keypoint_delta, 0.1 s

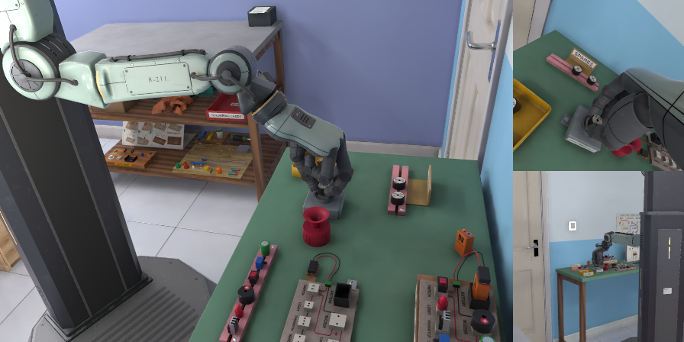R 74 474 687, 7 100 -1, 92 -7 -38, 12, tips 20 40 147, 31 72 150, 6 71 148, -14 52 68. Base. Camera 529, -5 53 84, 100 10 0

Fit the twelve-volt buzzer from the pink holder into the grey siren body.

R500514498508499496486501505t504537483i496481492m501483492r500500500 B500500500
